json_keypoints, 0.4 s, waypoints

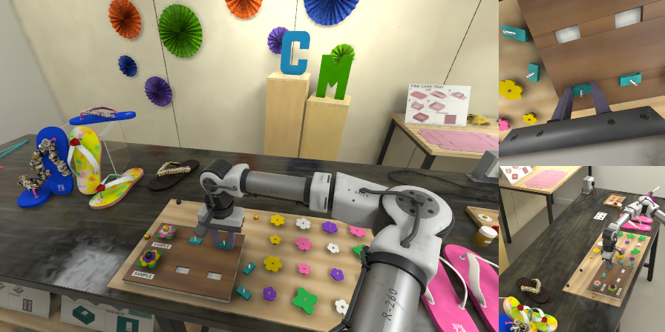R 622 238 43, 0 0 -100, -16 99 0, 33. Base. Camera 254 30 554, 80 29 -53, 34 -94 0
{"arm": {"points": [622.2, 238.2, 163.4, 626.2, 211.4, 43.5, 617.8, 263.9, 43.3]}, "base": [0.0, 0.0, 0.000]}

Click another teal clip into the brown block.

{"arm": {"points": [622.0, 238.3, 154.8, 623.4, 227.9, 34.9, 620.2, 247.6, 34.8]}, "base": [-0.1, -0.1, 0.000]}
